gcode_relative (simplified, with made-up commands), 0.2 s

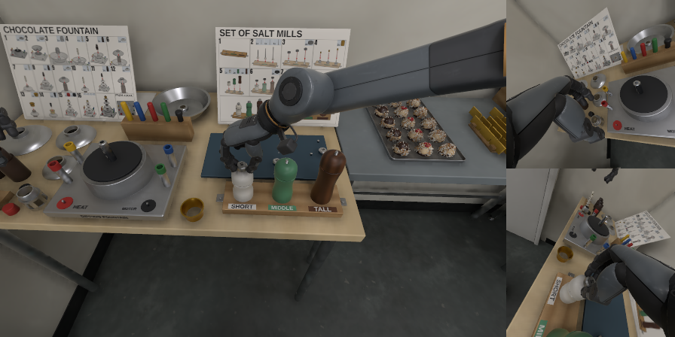R 490 26 992, 0 1 -100, 28 96 1, 20, tips 17 27 124, 25 64 124, 6 64 125, -14 43 56. L 439 444 1107, 0 1 -100, -88 -47 -1, 60, tips 16 -8 124, 27 -85 125, 6 -85 125, -13 -40 66. Base. Head 0 49. Camera 128 0 1394, 66 0 -75, 0 -100 0

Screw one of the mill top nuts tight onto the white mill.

T1 G91 G1 X0.0 Y0.0 Z0.0 A-0.5 B0.0 C12.4 S24.1
T1 M100 (thumb) 0.0 -2.5 0.2
T1 M100 (index) 0.1 1.8 0.3
T1 M100 (middle) 0.0 1.9 0.2
